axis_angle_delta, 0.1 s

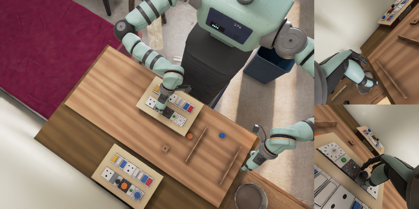R 494 -57 91, 1 1 -100, 100 0 1, 8, tips 1 25 104, 24 52 105, 6 38 58. L 512 351 170, 0 0 -100, -100 1 0, 36, tips 13 -6 104, 13 -73 105, 5 -37 63. Base. Camera 708 57 1107, -20 -13 -97, -55 83 0

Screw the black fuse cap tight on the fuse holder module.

right position: 0.0 0.0 0.0; gripper: 0.0; thumb: 0.5 1.0 -0.1; index: -0.3 -1.0 -0.2; middle: 0.0 0.0 -0.1
left position: 0.0 0.0 0.0; gripper: 3.6; thumb: 0.0 0.0 0.0; index: 0.0 0.0 0.0; middle: -0.1 0.0 0.0
